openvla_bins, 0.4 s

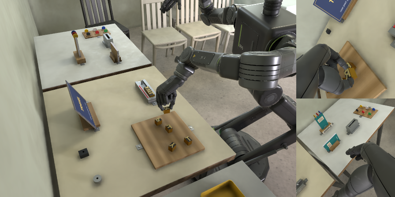R 123 -496 1248, -31 94 -11, -77 -18 62, 96, tips 15 -12 123, 21 106 124, 4 106 125, -13 107 122, -28 104 102. L 76 35 936, 7 91 41, 96 -17 21, 10, tips 15 -30 124, 15 -65 125, 7 -44 67, -9 -40 59, -21 -40 54. Base. Camera 694, 0 -78 -63

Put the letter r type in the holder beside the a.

128 128 129 128 128 128 255 128 128 128 128 128 128 128 128 128 128 128 128 128 128 128 99 81 176 128 120 120 0 128 128 128 128 128 128 128 127 125 127 127 126 128 127 126 128 128 128
